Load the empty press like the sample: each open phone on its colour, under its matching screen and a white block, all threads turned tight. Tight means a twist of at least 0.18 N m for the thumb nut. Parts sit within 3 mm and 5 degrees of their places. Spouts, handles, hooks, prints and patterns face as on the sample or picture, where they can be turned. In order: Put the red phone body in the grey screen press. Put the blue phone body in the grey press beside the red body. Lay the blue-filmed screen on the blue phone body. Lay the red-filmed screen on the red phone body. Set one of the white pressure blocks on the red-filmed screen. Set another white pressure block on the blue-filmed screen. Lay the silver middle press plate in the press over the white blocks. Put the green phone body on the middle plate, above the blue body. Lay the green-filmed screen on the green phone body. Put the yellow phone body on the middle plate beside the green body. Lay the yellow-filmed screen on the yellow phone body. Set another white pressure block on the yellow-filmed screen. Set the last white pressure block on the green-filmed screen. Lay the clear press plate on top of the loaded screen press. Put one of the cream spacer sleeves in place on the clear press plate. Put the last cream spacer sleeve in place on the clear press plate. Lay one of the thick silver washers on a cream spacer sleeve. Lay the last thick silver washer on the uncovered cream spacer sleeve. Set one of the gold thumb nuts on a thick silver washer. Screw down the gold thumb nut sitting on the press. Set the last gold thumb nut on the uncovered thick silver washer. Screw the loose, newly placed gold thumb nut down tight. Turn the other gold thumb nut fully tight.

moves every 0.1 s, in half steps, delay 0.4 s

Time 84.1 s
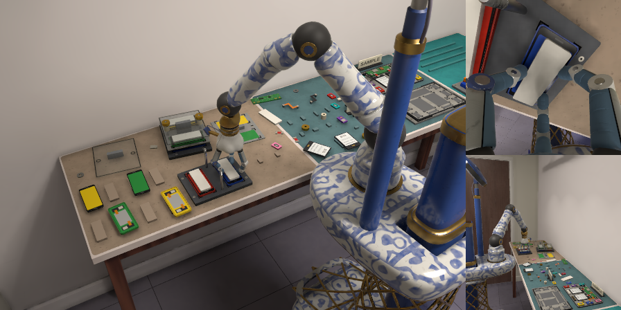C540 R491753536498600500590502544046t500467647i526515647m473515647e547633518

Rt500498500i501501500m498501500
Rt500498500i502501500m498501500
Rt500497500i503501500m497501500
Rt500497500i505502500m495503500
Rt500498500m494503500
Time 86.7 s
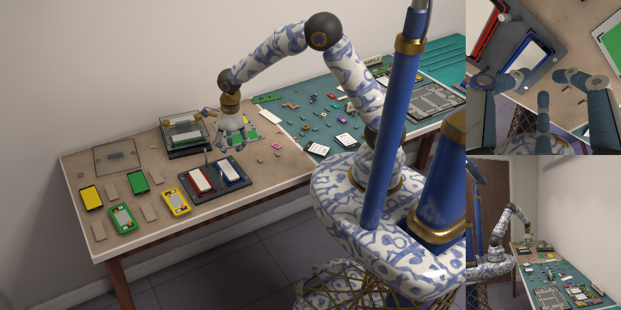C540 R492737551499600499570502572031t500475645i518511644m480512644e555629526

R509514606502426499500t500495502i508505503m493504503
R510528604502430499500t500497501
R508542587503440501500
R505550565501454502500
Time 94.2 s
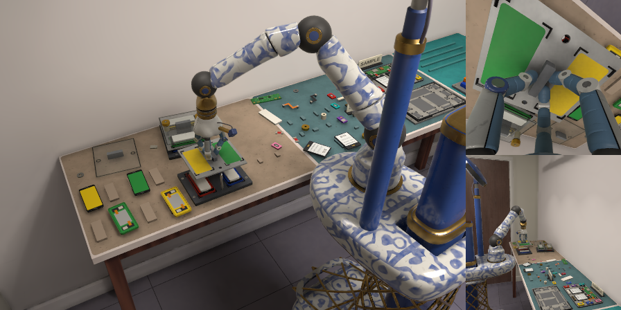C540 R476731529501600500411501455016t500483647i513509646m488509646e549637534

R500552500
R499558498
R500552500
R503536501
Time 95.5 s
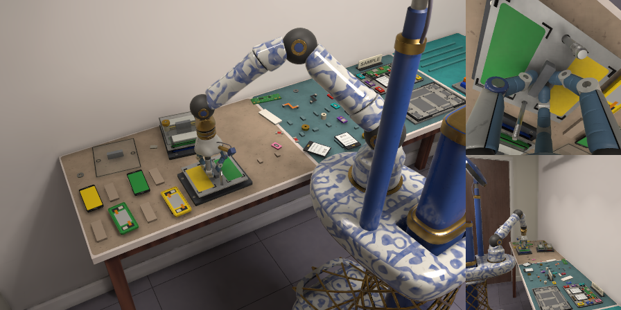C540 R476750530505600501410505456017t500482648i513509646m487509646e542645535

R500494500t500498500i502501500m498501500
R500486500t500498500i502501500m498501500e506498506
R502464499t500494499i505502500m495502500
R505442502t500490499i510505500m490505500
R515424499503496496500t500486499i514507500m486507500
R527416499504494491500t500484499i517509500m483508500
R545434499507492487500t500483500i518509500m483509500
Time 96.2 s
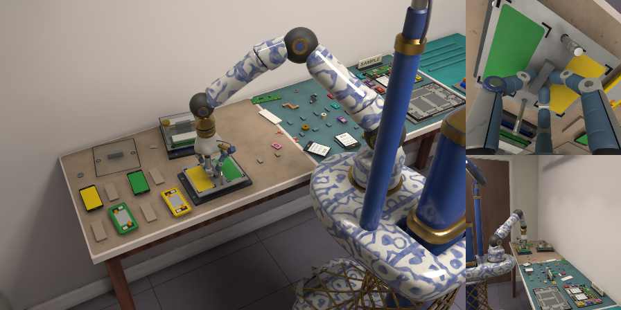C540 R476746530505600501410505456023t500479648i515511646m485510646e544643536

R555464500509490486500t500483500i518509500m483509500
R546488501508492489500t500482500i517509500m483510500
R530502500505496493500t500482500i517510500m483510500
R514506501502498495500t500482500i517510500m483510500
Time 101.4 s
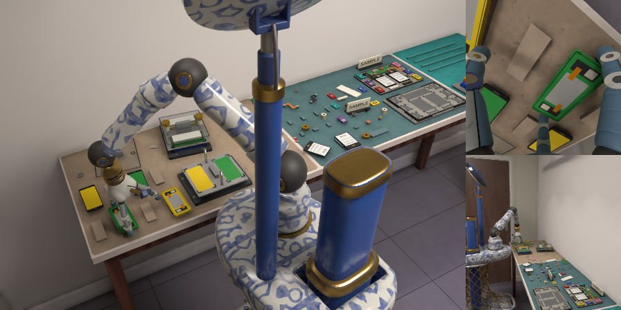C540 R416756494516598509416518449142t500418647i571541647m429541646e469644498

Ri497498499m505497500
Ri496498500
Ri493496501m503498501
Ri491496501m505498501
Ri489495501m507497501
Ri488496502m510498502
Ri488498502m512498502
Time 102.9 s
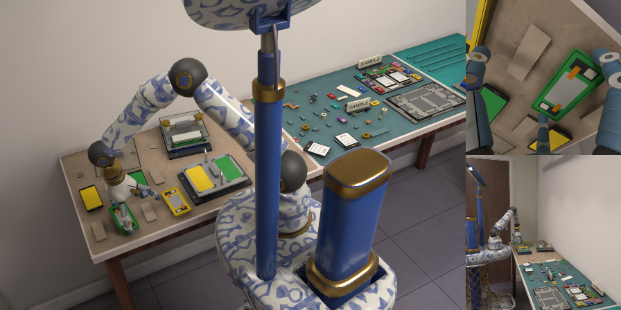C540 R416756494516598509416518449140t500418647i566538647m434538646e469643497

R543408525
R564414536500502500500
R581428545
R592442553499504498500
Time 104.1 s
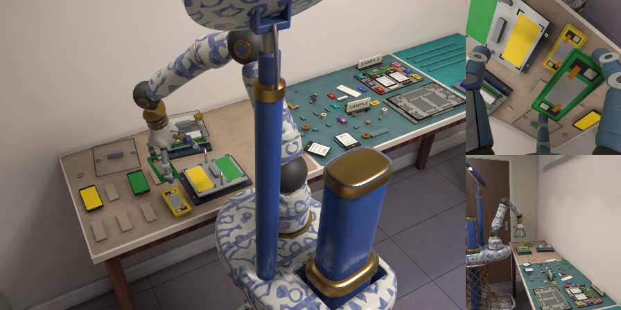C540 R455722516515599509414517452140t500418647i566538647m434538646e511616486

R601526557
R591538551502502499500
R573550543502502499500
R543562525
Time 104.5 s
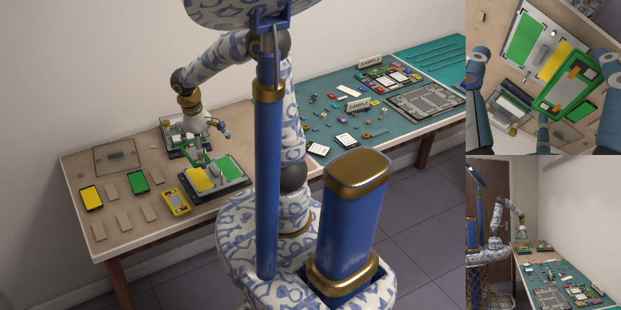C540 R478723529515599507413517454140t500418647i566538647m434538646e519614481

R518570508
R504558503
R500540500
R499518498
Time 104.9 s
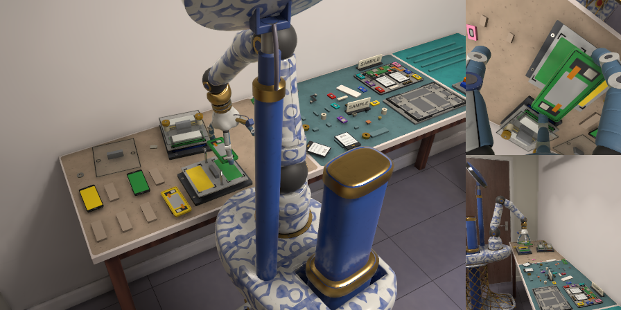C540 R496732539515599507412517456140t500418647i566538647m434538646e520615488

hold
R500500500
hold
hold
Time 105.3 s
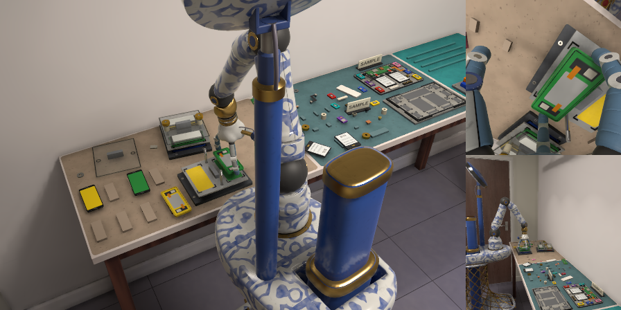C540 R497744539516598507412518456140t500418647i566538647m434538646e517618495

R498508501500502496500
R496516502500502491500
R496518502501500493500
R500516500
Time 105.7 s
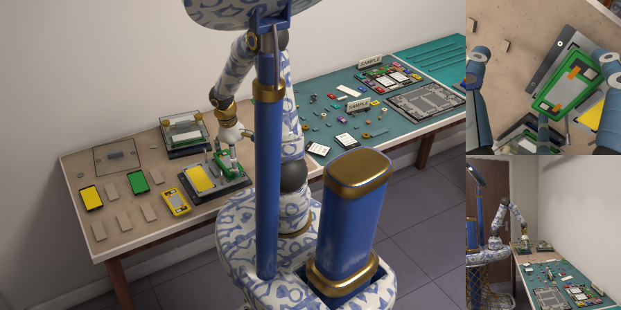C540 R497744539516598508412518456140t500418647i566538647m434538646e517618495

hold
R500502500
hold
hold
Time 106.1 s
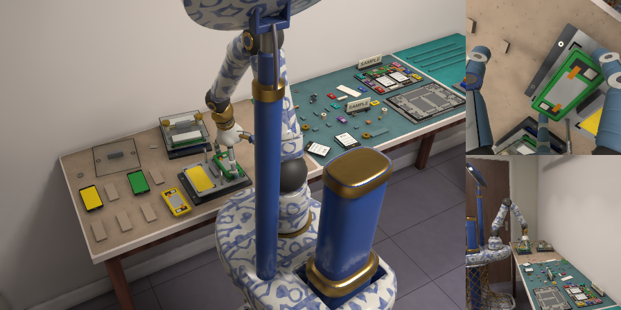C540 R496747540521598508413522456140t500418647i566538647m434538646e514620500

R500500500i499499500m501500501
Ri499500500
R500494500i500501500m500501500
R500488500i501501500m500501500
R500484500m499501500
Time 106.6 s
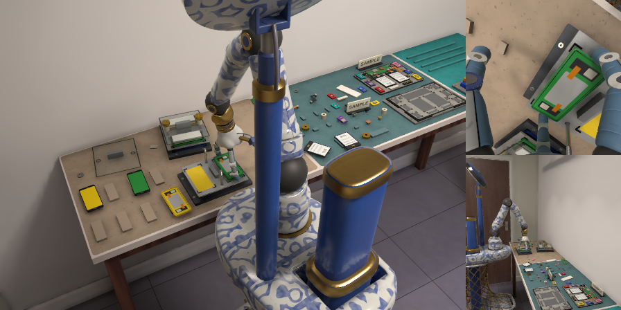C540 R497748540520598508413522456140t500418647i566538647m434538646e514620500

R500484500i501501501m499501500
hold
Ri502502500m498501500
Rm497502501
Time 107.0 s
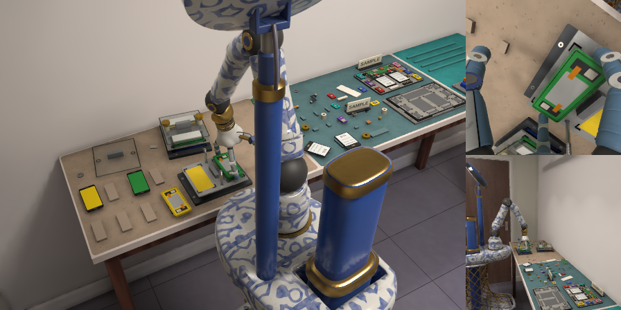C540 R496746540520598508413522456142t500418647i568539646m432539646e515619498

Rm498501501
R500496500t500503500i498499500m505497501
R498482501t500508500i493495500m511493501
R493464499t500511500i490494500m510494500
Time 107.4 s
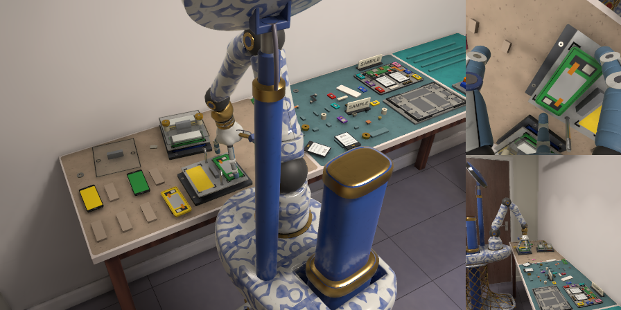C540 R496745540520598508413522456142t500418647i570541647m429541646e515619497

R476438497499500503500t500510500i490494500m509495500
R454416495t500508499i490495499m509495499
R426416489497502504500t500506500i490495500m509495500
R402428486497502506500t500506500i491495500m508495500
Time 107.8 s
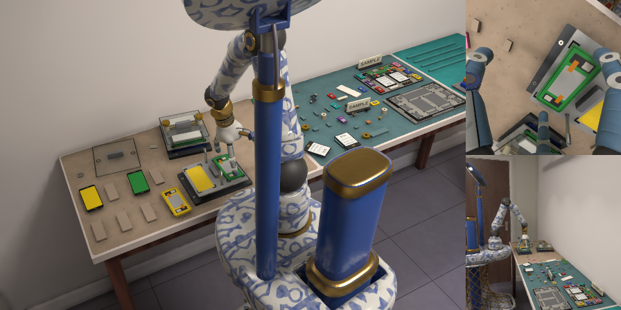C540 R496741540520598508413522456130t500426647i564537647m438536647e517618494

R386446486496502509500t500507500i495497500m504498500
R381462484496502509500t500507500m503498500
R378478484495502507500t500499500i495497500m505497500
R372492482496502509500t500511500i480488498m520488498e456526553
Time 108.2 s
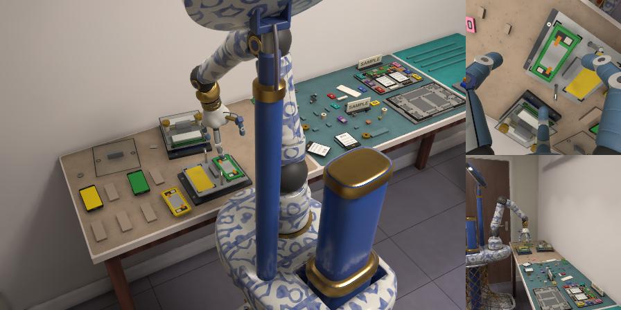C540 R480723538517598507412518457108t500435647i552530647m448530647e517615486

R370506481497502511500t500501500i500499500m501500500
R375516483497502511500t500503499i505502500m496503500
R380532483496502509500
R385548484496502509500
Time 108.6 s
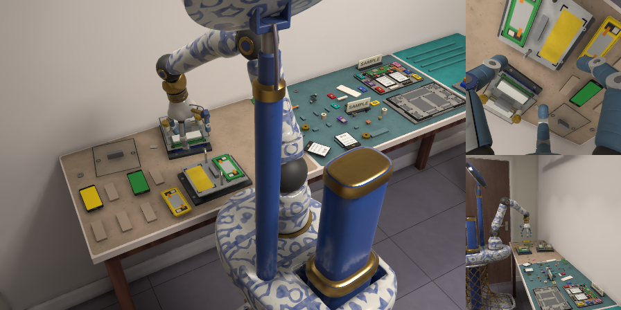C540 R453718534512599504410512458093t500440647i545526646m455526647e509619495

R392568485498502510500m498501500
R408584488500502509500
R431596489499502507500
R456598494
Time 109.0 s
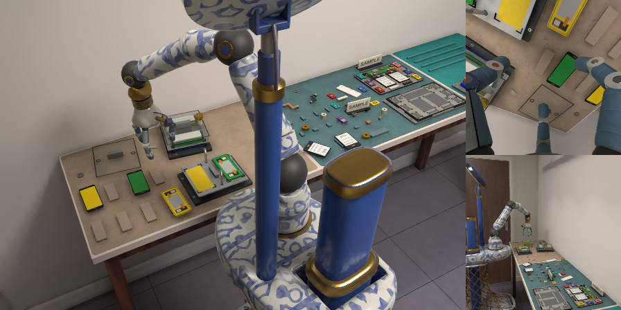C540 R426724530506600500409506459097t500443646i549528647m452528647e493630505

R478578496500500504500
R492550498
R500524500
hold
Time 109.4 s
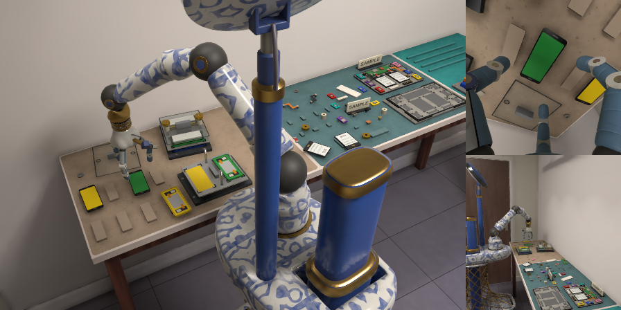C540 R410743528502600500408502460098t500443646i549528647m451529647e479643510

hold
hold
R500510500
R499522498
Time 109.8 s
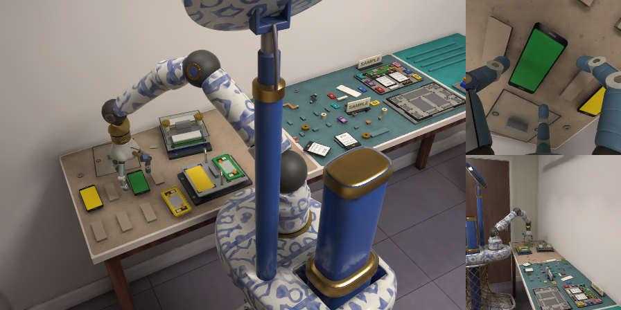C540 R409750527501600500408501460098t500443646i549528647m451529647e477646512

R499530498
R499532498501500502500
R499526498
R500516500
R503508501
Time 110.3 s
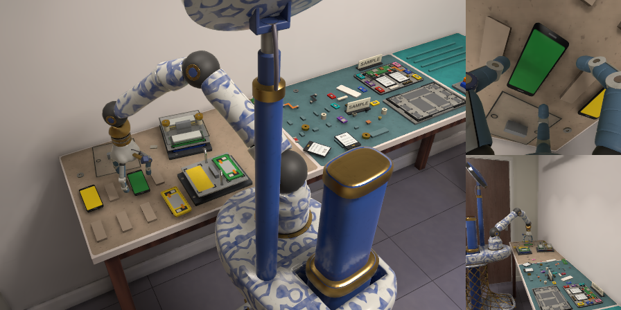C540 R409754527501600500408501460098t500443646i549528647m451529647e475648512

hold
R500500500
hold
Rt500504500i497499500m502499500
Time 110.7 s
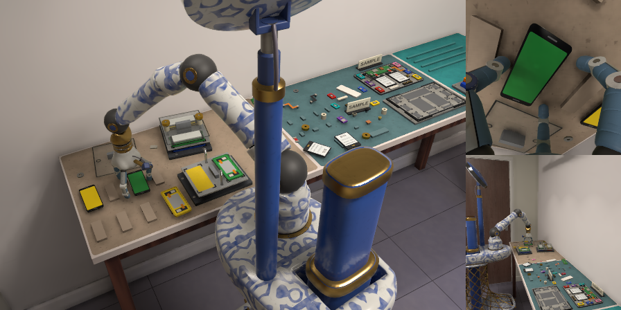C540 R409759527500600500408500460098t500443646i549528647m451529647e474649513

Rt500509500i492496500m507496500
Rt500512500i489494500m510494500
Rt500510500i489494500m510494500
Rt500511500i489494500m510494500
Rt500501500i497499500m503498500
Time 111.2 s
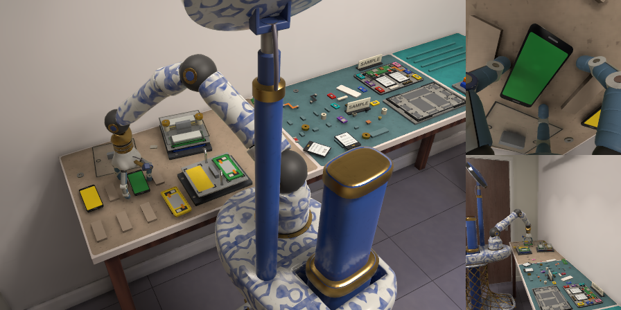C540 R409759527500600500408500460093t500446646i548527646m452528647e474649513

Rt500504499i494497499m506496499
Rt500504499i494496499m506496499
Rt500507499i493495499m507495499
R500492500t500507499
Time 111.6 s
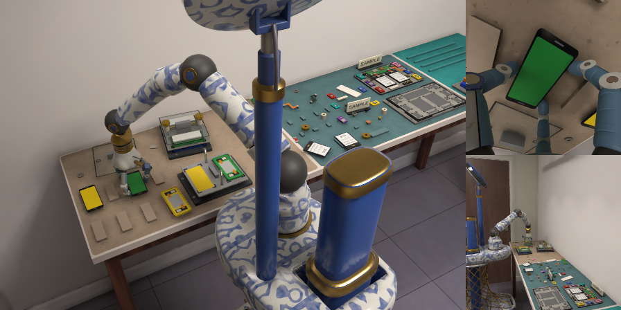C540 R409759527500600500408500460073t500455647i538522647m461523647e474649513

R502482499
R504460500500504500500i495495499
R512440501500512500500
R531424504500534500500
R551420507499556498500
R566434508499570498500
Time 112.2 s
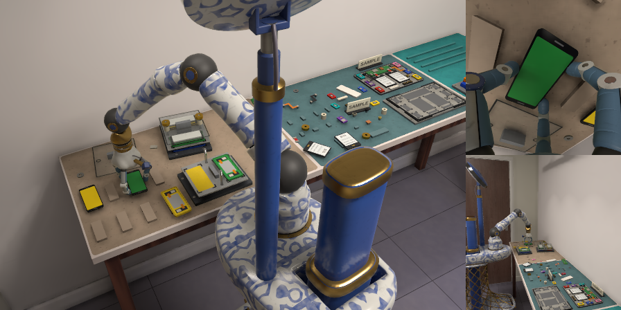C540 R409756527500600500408500461070t500456646i536521646m463522647e476647512

R571450510500576500500
R573464509500578500500i496494499m504495499
R573472509499580498500
R574478511499580498500
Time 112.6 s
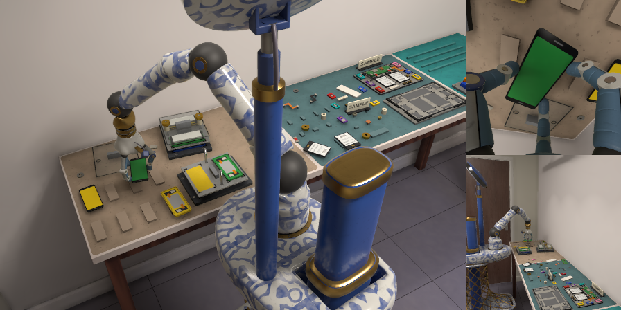C540 R417740528500600500400500491070t500456646i536521646m463522647e486634506

R574482511499578498500
R573486509497578499500
R573490509500578500500
R571494510499578498500
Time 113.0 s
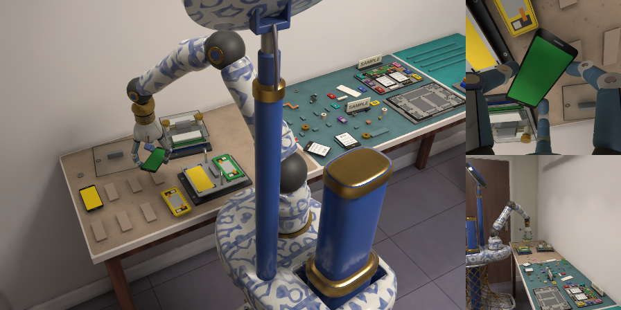C540 R434732530500600500413500550070t500456646i536521646m463522647e496625498

R574494511499580498500
R574496511500578500500
R573500509500576500500i496495499m503494499
R573504509499578498500
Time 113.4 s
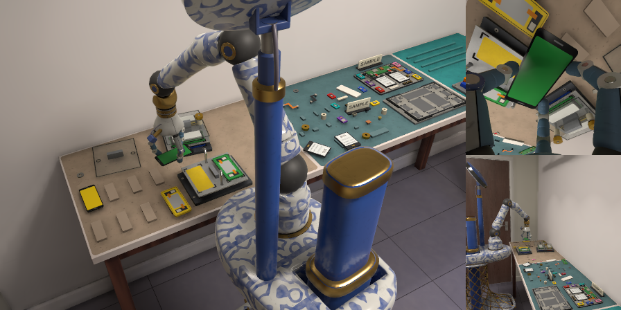C540 R450730532500600500457500590070t500456646i537520646m463522647e504620492

R573506509499578498500
R574510508499578498500
R573512509499578498500
R569518511499576498500
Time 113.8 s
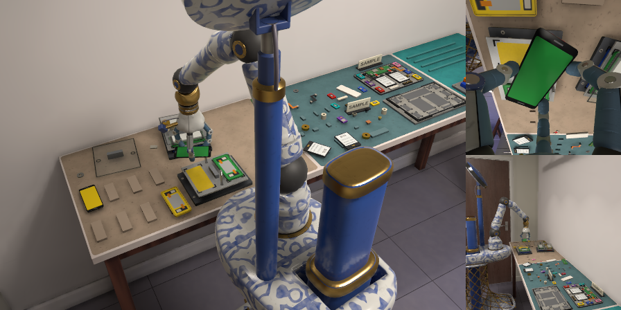C540 R466730534499600500516500599070t500455646i537521646m463521647e511617487

R566526508502570499500
R548538504502550499500
R529546503499530498500
R511544503499512498500
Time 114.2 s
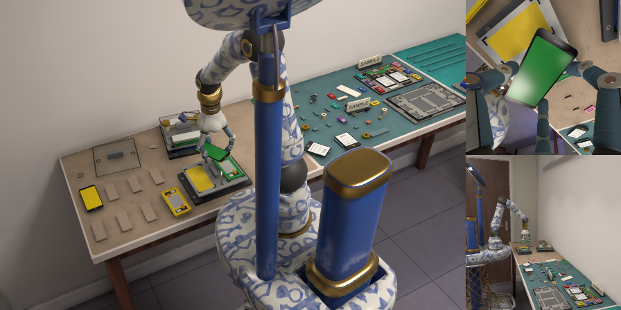C540 R482732536500600499570501572070t500455646i536521646m463521647e515616485

R503536501
R499520498
hold
R500500500
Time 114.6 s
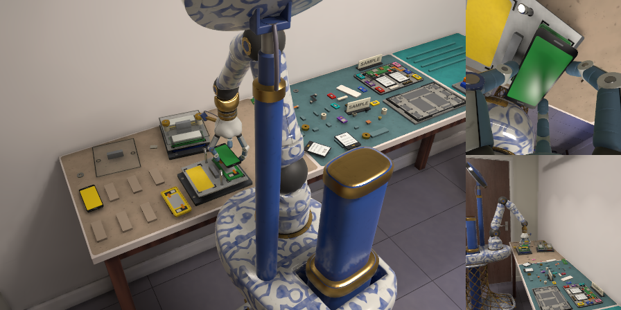C540 R491741537500600499590500545070t500455646i536521646m463521647e513617490

hold
hold
R502506499
R504512500500502500500
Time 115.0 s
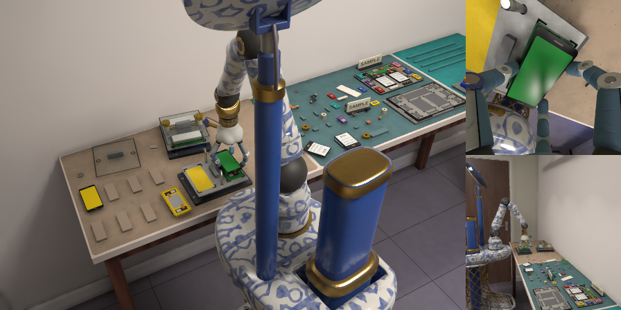C540 R491745537501600499590500544070t500455646i536521646m463521647e511618492

R504514500
R502514499
R500508500
R500502500
hold
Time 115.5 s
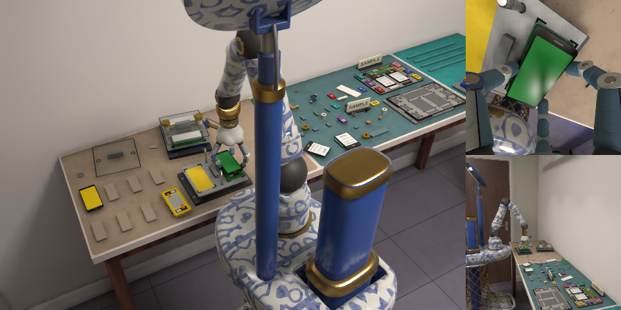C540 R492747537501600499590500544070t500455646i536521646m463521647e510619494

hold
Rt500506500i498496500m502496500
Rt500502500i499499500m501499500
Rt500499500i501500500m499500500
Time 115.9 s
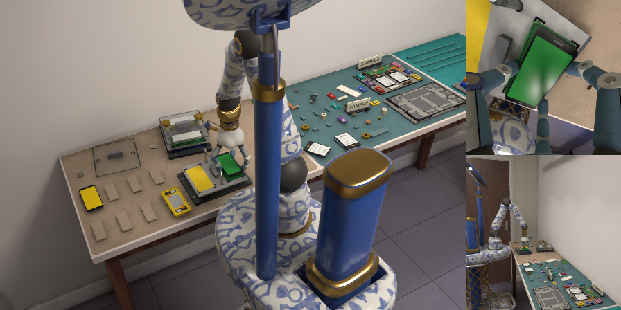C540 R492748537500600499590500544071t500455646i537521646m463521647e510619495

Rt500499500i501501500m499501500
Rt500498500i502501500m498501500
Rt500498500i502501500m498501500
Rt500498500i502501500m498501500
Rt500498500
R500500500499500503500t500498500
R501498502496500509500
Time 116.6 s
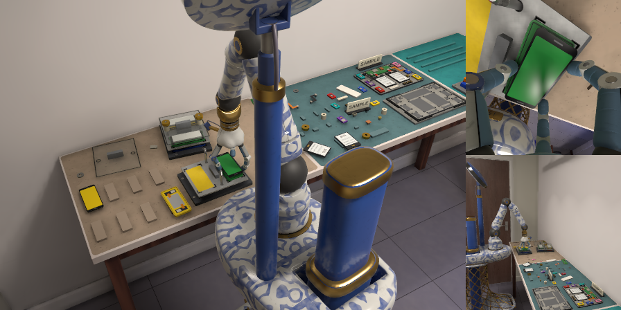C540 R492748537500600499590500544074t500453647i538522647m461522647e510619495

R503496501494500514500
R500496500494500514500t500501500i502501500m499501500
R497498499494500510500
R492500502497500506500
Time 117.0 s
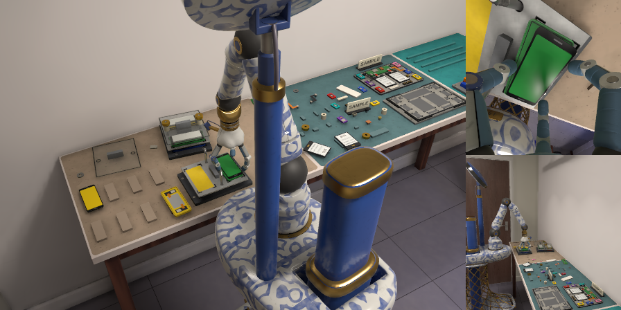C540 R492748537499600499590502544078t500451646i539523647m460523647e511619495

R490500503t500501500
R494500501
hold
R504498503
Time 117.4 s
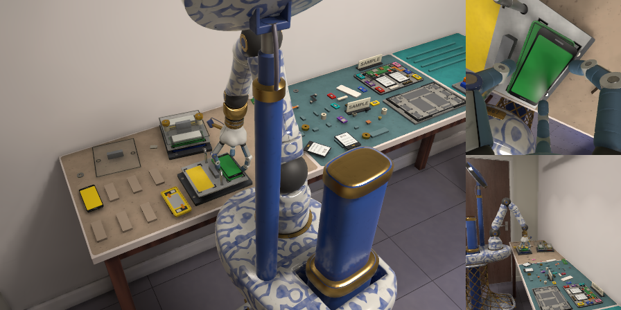C540 R491748537490599494589512543079t500452646i541523647m459523647e514619497

R506498503
R505498502
hold
hold
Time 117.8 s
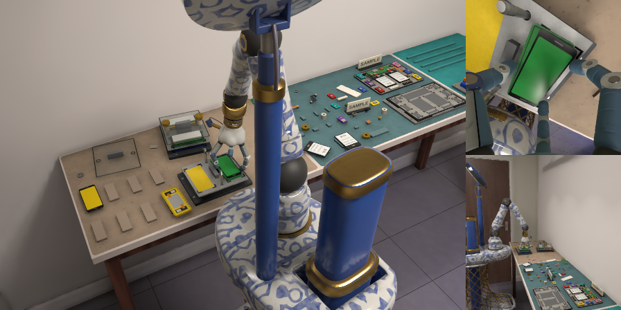C540 R490748537489599494589513543079t500452646i541523647m459524647e514619497

R500494500t500499500i501501500m499501500
R500486500501500497500
R499482498507500483500
R498482496514500470500
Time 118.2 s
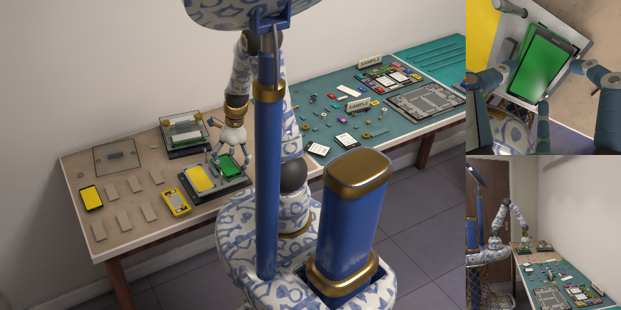C540 R491748537489599494589513543079t500452646i541523647m459524647e514619497

R495490496515498469500
R495500496513498473500
R497502499508500485500
hold
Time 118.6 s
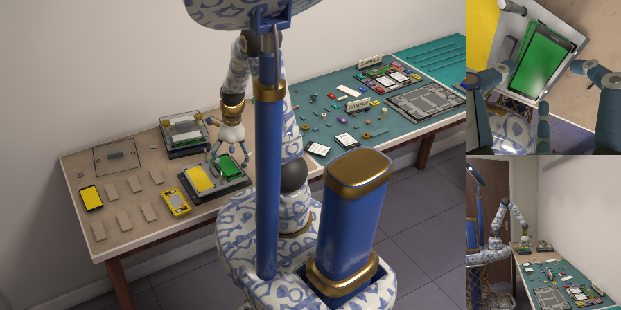C540 R491744537500600499590500544081t500451646i542524646m458525647e512618492

R502500499
hold
hold
R500508500
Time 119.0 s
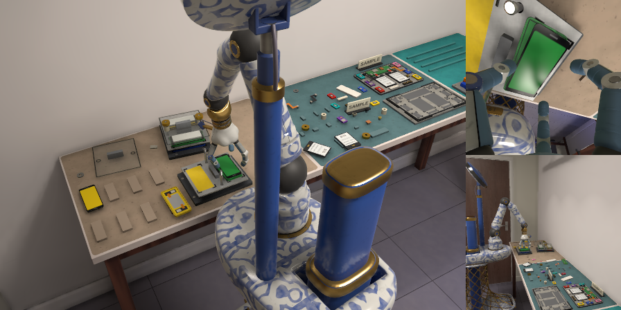C540 R491744537513599506589486544081t500451646i542524646m458525647e508618490

R500516500
R499514498
R500508500
R505504502
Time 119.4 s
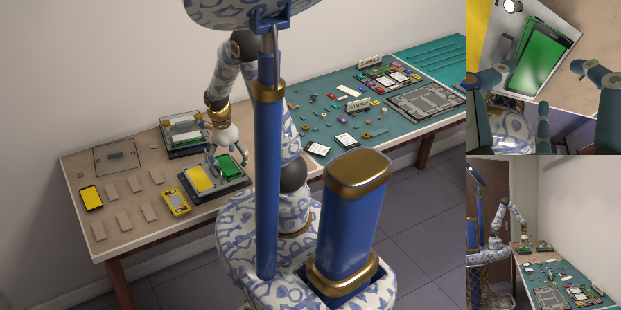C540 R491745537513599506589486544081t500451646i542524646m458525647e507618490

R509504504
hold
R504502503501500497500
R497500499
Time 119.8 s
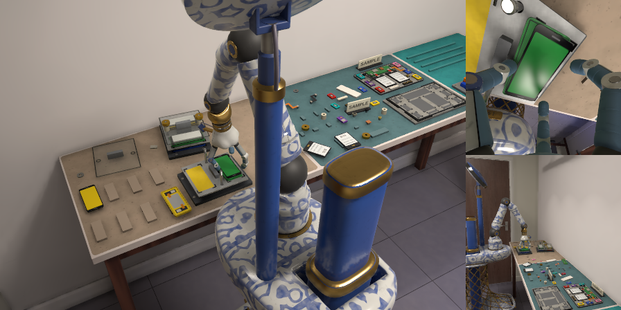C540 R491747537512599505589487544081t500452646i542524646m458525647e506619491

R494500497t500500501
hold
R497500499
Rt500498500
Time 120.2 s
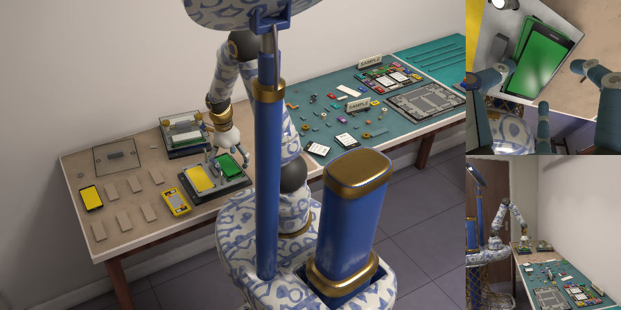C540 R492747537513599505589486544081t500451646i542524646m458525647e506619492

hold
R500498500
R500492500t500498500
R498484501498500501500
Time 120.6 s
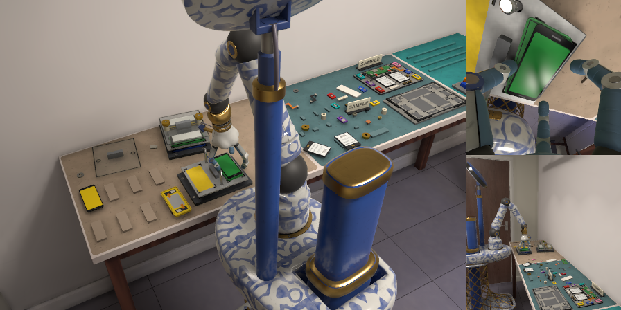C540 R491747537513599506589486544081t500452647i542524646m458525647e506619491

R490470503493500504500t500500499
R479462507489500508500t500501500
R462480514480502513500
R449502516474502519500
R459520513479500516500
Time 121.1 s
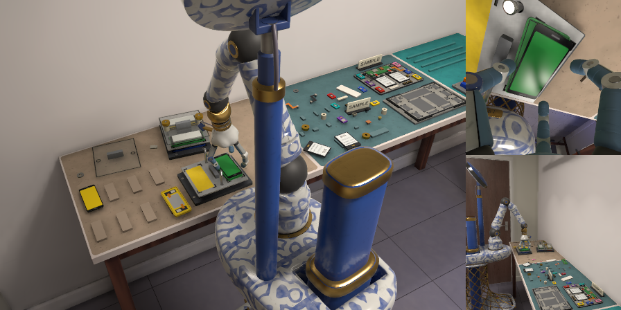C540 R491744537513599504589487544082t500450647i542524646m458525647e508618490

R480526506487500509500
R494518501
hold
hold
